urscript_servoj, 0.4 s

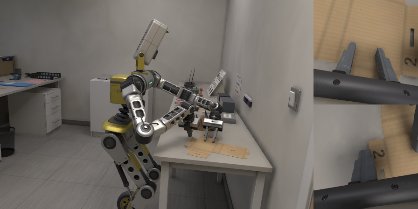R joints 32 45 -38 122 -109 83 -23, 382 -117 829, 11 48 -87, 97 -23 0, 0. L joints 68 2 -75 55 -79 64 -62, 493 -136 817, -15 -66 -73, -97 22 0, 36. Torso joints 340. Base. Camera 434 -1577 1337, -17 96 -23, 98 19 5
servoj([0.5639, 0.7896, -0.6691, 2.1217, -1.9013, 1.4525, -0.3977]) # right
rq_move(255) # right
servoj([1.1873, 0.0330, -1.3153, 0.9582, -1.3763, 1.1145, -1.0767]) # left
rq_move(171) # left
set_torso([0.340])
set_base([0.000, 0.000, 0.0000])

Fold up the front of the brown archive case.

servoj([0.5263, 0.7955, -0.6833, 2.1211, -1.9340, 1.4144, -0.4114]) # right
servoj([1.1811, 0.0248, -1.3242, 0.9410, -1.3834, 1.1149, -1.0817]) # left
set_base([0.000, 0.000, -0.0002])
